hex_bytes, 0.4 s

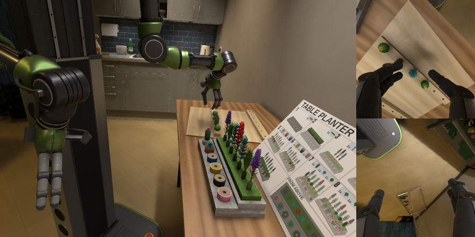R -281 334 345, -9 93 -35, 62 -22 -76, 126, tips 0 -75 146, 12 74 147, -12 74 147. L 188 328 967, 0 100 -1, -56 0 83, 52, tips 0 35 145, 12 -34 146, -12 -34 147. Base. Camera 453, 3 40 92, 100 -6 0

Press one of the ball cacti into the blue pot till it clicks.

80A8027FC8008008000008008008008008008008008008004A995F98A7F6806601961800800800800800800800800800800800800
